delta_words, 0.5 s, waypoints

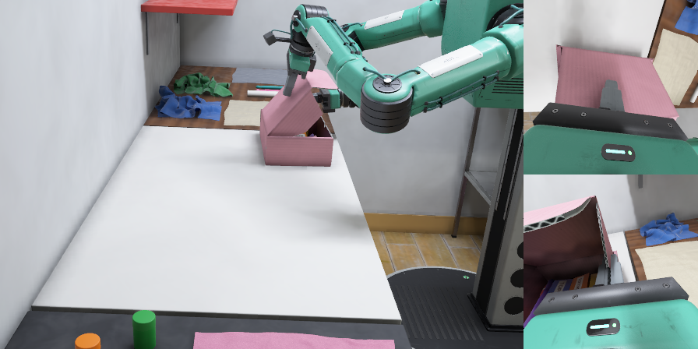R 122 453 1713, -99 11 -4, -4 1 100, 2. L 87 390 1561, -21 94 27, -1 -28 96, 0. Base. Camera 570, 2 38 93, 100 -4 0

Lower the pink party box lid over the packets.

R left 1 down 1 cw 1 close 2 L right 6 down 1 tipaway 0 open 1 B500500500
